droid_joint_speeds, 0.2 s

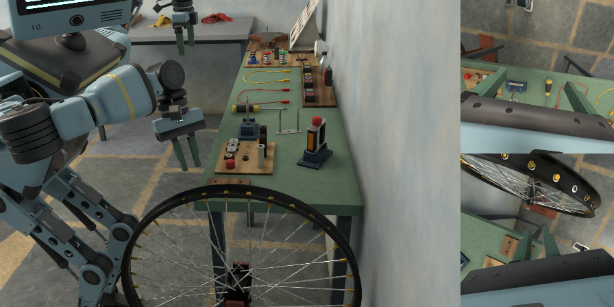R joints 139 49 -95 108 -96 97 112, 541 -280 971, 26 -22 -94, -80 -59 -8, 22. L joints 18 130 42 116 134 -90 46, 380 287 1100, 0 0 -100, 0 100 0, 110. Torso joints 337. Base. Camera 827 -1119 1462, -19 86 -47, 98 19 -5

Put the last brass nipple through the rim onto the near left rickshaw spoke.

[-0.35, -0.51, 0.09, -0.56, 0.41, -0.16, -1.91, 0.80, 0.01, 0.00, 0.00, 0.00, 0.00, 0.00, 0.00, 0.00, 0.000, 0.000, 0.000, 0.00]
